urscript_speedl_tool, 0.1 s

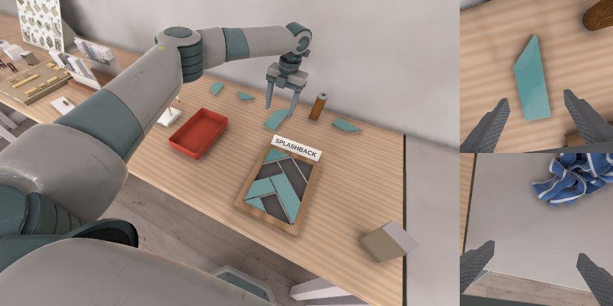R 687 302 46, 0 100 0, 91 0 -41, 128. L 188 508 606, 0 100 -2, 79 -1 -61, 84. Base. Head 24 52. Camera 571, 0 79 61, 100 0 0

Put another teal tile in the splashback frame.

speedl(in_tool([0.000, 0.000, 0.000, 0.00, 0.00, 0.00]), a=5) # right
rq_move(0) # right
speedl(in_tool([0.016, -0.009, 0.012, 0.00, -0.01, -0.08]), a=5) # left
rq_move(87) # left
set_base([0.000, 0.000, 0.00])
set_head([0.00, 0.00])
